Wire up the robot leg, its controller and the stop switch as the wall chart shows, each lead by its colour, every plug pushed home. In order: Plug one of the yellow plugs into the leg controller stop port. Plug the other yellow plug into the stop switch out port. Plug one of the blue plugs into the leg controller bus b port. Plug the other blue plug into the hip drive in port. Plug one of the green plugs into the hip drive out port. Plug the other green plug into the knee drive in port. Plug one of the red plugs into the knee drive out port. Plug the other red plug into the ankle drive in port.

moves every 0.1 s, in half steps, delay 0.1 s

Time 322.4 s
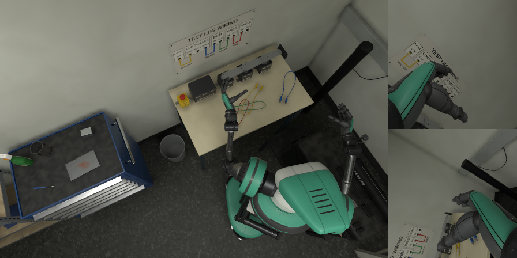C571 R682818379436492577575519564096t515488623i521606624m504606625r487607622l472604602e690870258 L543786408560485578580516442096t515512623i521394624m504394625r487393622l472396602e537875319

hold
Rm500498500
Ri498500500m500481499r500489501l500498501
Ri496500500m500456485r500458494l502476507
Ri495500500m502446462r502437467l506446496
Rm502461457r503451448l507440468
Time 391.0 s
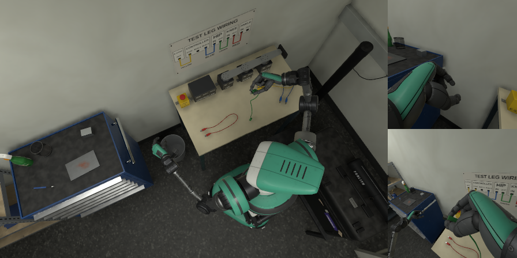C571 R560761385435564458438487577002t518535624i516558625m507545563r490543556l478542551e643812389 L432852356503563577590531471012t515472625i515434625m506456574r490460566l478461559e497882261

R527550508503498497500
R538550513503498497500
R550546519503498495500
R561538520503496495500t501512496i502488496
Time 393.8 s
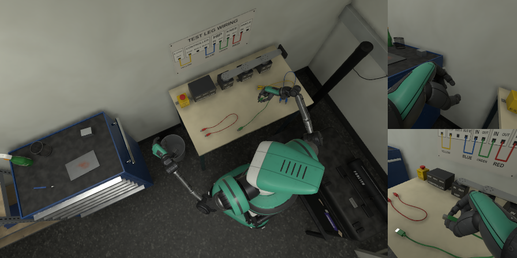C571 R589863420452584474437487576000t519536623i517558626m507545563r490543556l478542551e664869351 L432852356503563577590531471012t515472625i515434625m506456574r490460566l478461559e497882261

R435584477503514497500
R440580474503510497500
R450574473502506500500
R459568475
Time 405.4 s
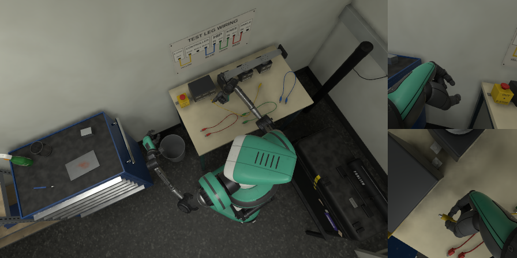C571 R514885431422551463543586528001t516535624i517557625m507545563r490543556l478542551e595869382 L423851366529563572575531442012t515472625i515434625m506456574r490460566l478461559e468879263

R413520488476524518500e447506484
R423522496479520515500e459498494
R450524508488512509500e481490507
R480522517e495488512
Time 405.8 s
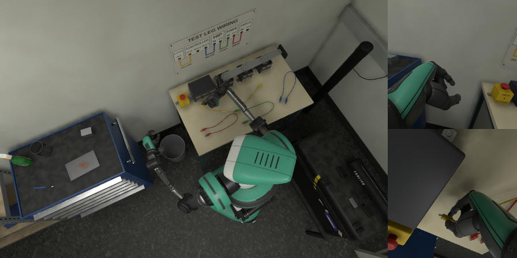C571 R497888429412535469535593508001t516535624i517557625m507545563r490543556l478542551e585870379 L423851366529563572575531442012t515472625i515434625m506456574r490460566l478461559e468879263

R496512516
hold
hold
hold
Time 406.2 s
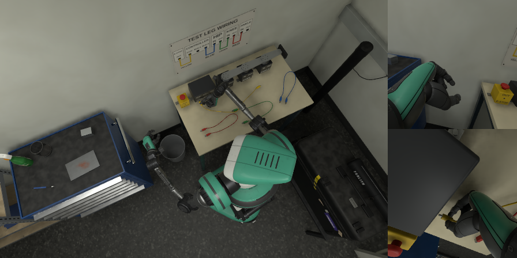C571 R495890431411535469534594507001t516535624i517557625m507545563r490543556l478542551e584868381 L423851366529563572575531442012t515472625i515434625m506456574r490460566l478461559e468879263

hold
hold
R504498501
hold
hold
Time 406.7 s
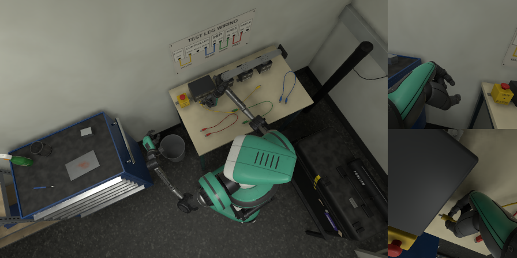C571 R495890431411535469534594507001t516535624i517557625m507545563r490543556l478542551e584868381 L423851366529563572575531442012t515472625i515434625m506456574r490460566l478461559e468879263

hold
L516482523500498502500
L532468548501494504500
L544466555
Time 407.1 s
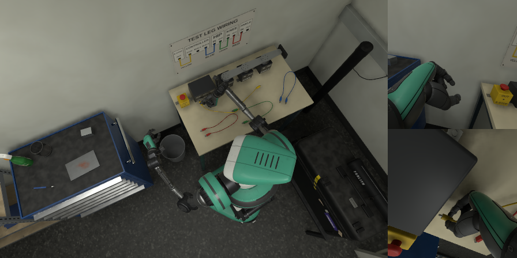C571 R495890431412535469534594507001t516535624i517557625m507545563r490543556l478542551e585868381 L425849369528563572575532443012t515472625i515434625m506456574r490460566l478461559e468879264

L551480549501498504500
L555496538
L557508529500502500500
L556522517499504496500
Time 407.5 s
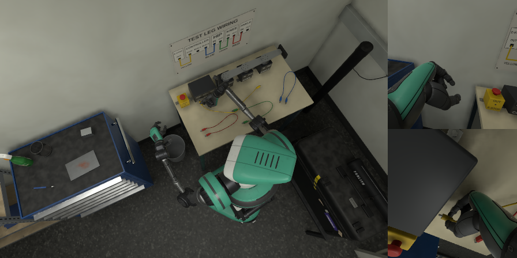C571 R496890431411535469534594507001t516535624i517557625m507545563r490543556l478542551e585868381 L435846378526564573576534444012t515472625i515434625m506456574r490460566l478461559e468880271

L551532508499506494500
L533526500
hold
L502500500
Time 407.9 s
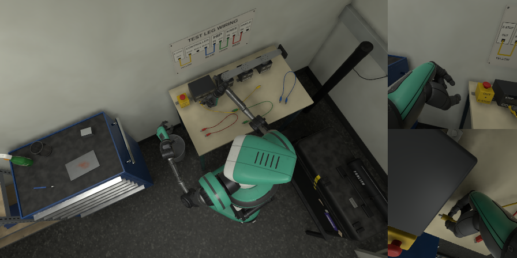C571 R496890431411535469534594507001t516535624i517557625m507545563r490543556l478542551e585868381 L444851380529563572575531442012t515472625i515434625m506456574r490460566l478461559e473883270

hold
R500500500502502501500
R499496504505508503500
R496494509507514502500
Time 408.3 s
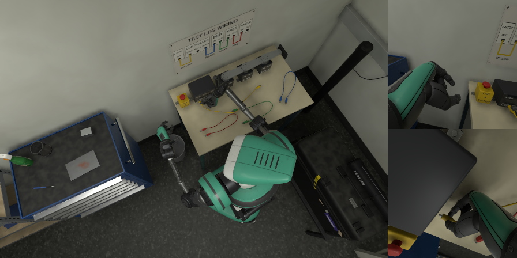C571 R495890432411535471534594508001t516535624i517557625m507545563r490543556l478542551e585868381 L444851380529563572575531442012t515472625i515434625m506456574r490460566l478461559e473883270

R495494512507512502500
R495498512
R496500509
R496498509
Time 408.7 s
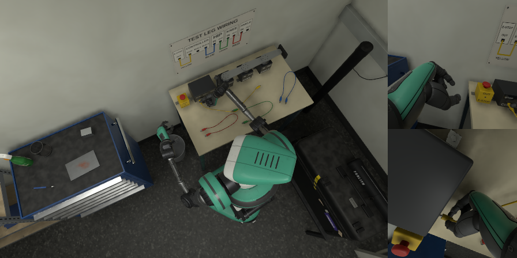C571 R494890434409535478533594509001t516535624i517557625m507545563r490543556l478542551e585869380 L444851380529563572575531442012t515472625i515434625m506456574r490460566l478461559e473883270

R496498509
R496498509
R498500507
hold
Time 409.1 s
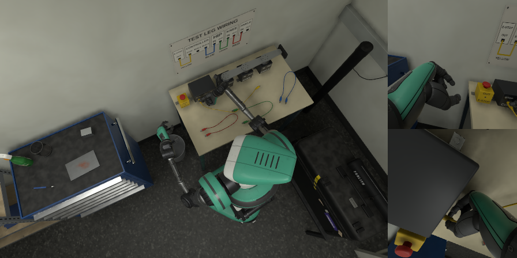C571 R494890436409534477533594509001t516535624i517557625m507545563r490543556l478542551e584868381 L444851380529563572575531442012t515472625i515434625m506456574r490460566l478461559e473883270

hold
hold
R495496505
R492496508
R491494513
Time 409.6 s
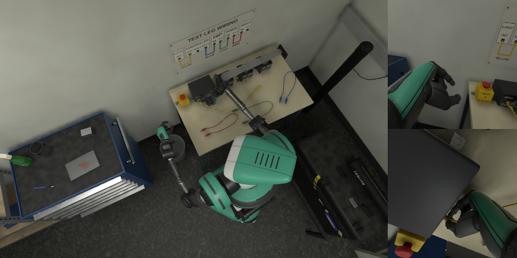C571 R494890436409535477533594509001t515535624i517557625m507545563r490543556l478542551e584868381 L444851380529563572575531442012t515472625i515434625m506456574r490460566l478461559e473883270

R491496515
R491496515t507523491
R489494515
R490494517
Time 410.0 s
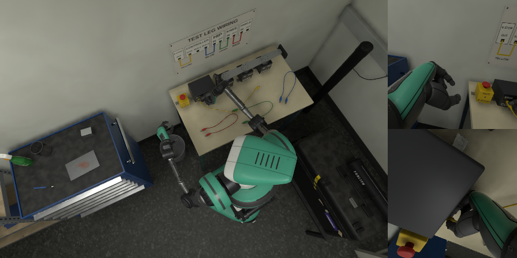C571 R493889437409535477534594508001t514535623i517557625m507545563r490543556l478542551e582866382 L444850379529563572575531442012t515472625i515434625m506456574r490460566l478461559e473883270

R491494515
hold
hold
Rt508520492
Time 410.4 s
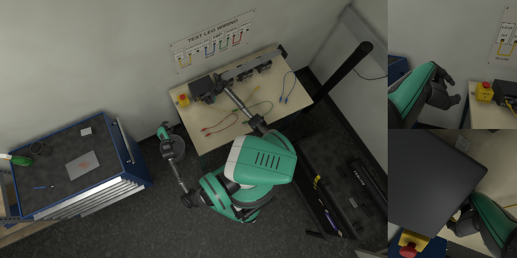C571 R492889438409535477534594508000t514536623i516559625m507545563r490543556l478542551e581865383 L444850379529563572575531442012t515472625i515434625m506456574r490460566l478461559e473883270

hold
R492496510t506515494i502481492 L497496505498498500500
R497498505t502505499i501493498 L494466510490488502500
R501500498t500499500i501500500 L491432515483478504500
R503500497i501501500 L488418517476472504500
R504498499t500498500i500501500 L486426520476470504500
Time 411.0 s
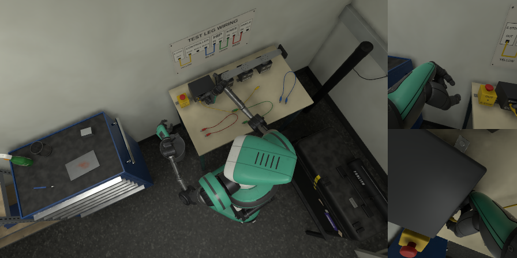C571 R493889438409535477533594509002t514535624i516560626m507545563r490543556l478542551e582866382 L443844381523568570579529446012t515472625i515434625m506456574r490460566l478461559e469880277

R518492500t500498500i500502500 L484444520476468502500
R535484500t501494500i500505500m500500502r500499501l500499501 L481462523474468502500
R549462496502498500500i499505500m500501504r500499502 L481484525473470500500
R552442493506496499500t501496501m500499507r500498506l500499504 L480506528475470500500
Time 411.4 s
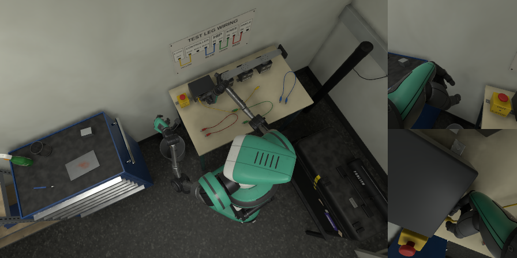C571 R496888438409534478533594509007t514532624i516563626m507545564r490543556l478541551e585867382 L439833385508579560589521460012t515472625i515434625m506456574r490460566l478461559e459869295

R553428481516492498500m500500504r500499504 L478530528475470498500
R554428466524486498500t500499501m500498505r500499506l501499506 L478550526475472498500
R555444458528482497500m500499504r500499505 L478572526474472496500
R557464455528480497500r500499503l501499504 L479588524476472494500
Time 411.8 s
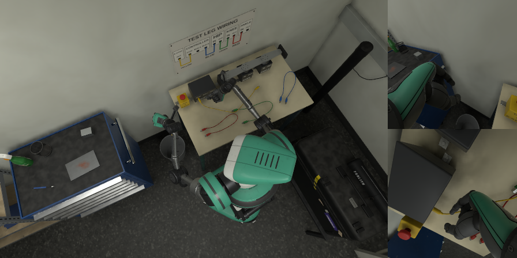C571 R507875434410538477534592520012t515528625i515567626m507544570r490541562l478540556e594869382 L434838390498589545596514476012t515472625i515434625m506456574r490460566l478461559e457862304

R555476458529480499500m500500502r500500502 L481600523475472492500
R552480460527482500500 L481604523475472492500
R533486475518488500500 L484584520477472489500
L487554515479474489500
